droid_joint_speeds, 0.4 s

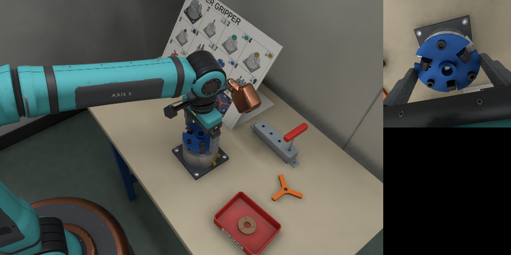R joints 3 -6 109 0 76 -12, 589 -26 107, 0 0 -100, -16 99 0, 103. Camera 324 -507 840, 27 55 -79, 90 -44 0

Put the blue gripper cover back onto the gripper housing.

[0.00, 0.01, 0.04, 0.00, -0.05, 0.00, 0.15]
